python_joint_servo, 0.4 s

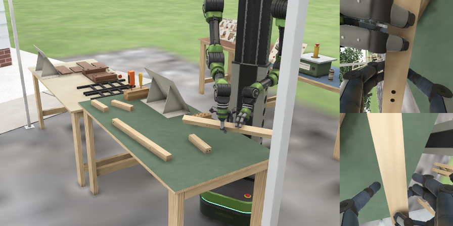R joints -30 28 55 -2 -73 -147, 507 68 933, -50 8 -86, -87 0 50, 59, tips 0 -39 145, 12 38 146, -12 38 146. L joints -19 -17 98 -9 -58 23, 500 135 930, 90 0 -43, -43 -1 -90, 29, tips 0 23 144, 12 -23 146, -12 -23 146. Torso joints 811. Base. Camera 2385 701 1815, -81 -44 -38, -47 88 0
right.servo_j([-0.516, 0.491, 0.963, -0.030, -1.268, -2.574])
right.gripper.move(0.059)
right.move_thumb(0.000, -0.039, 0.145)
right.move_index(0.012, 0.038, 0.146)
right.move_middle(-0.012, 0.038, 0.146)
left.servo_j([-0.335, -0.288, 1.703, -0.157, -1.015, 0.394])
left.gripper.move(0.029)
left.move_thumb(0.000, 0.023, 0.144)
left.move_index(0.012, -0.023, 0.146)
left.move_middle(-0.012, -0.023, 0.146)
torso.move(0.811)
base.move(0.000, 0.000, 0.000)

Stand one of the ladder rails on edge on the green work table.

right.servo_j([-0.493, 0.524, 1.013, -0.025, -1.350, -2.600])
right.gripper.move(0.060)
right.move_thumb(0.000, -0.039, 0.146)
left.servo_j([-0.324, -0.352, 1.753, -0.129, -1.088, 0.537])
left.gripper.move(0.015)
left.move_thumb(0.000, -0.011, 0.127)
left.move_index(0.012, 0.005, 0.135)
left.move_middle(-0.012, 0.005, 0.135)
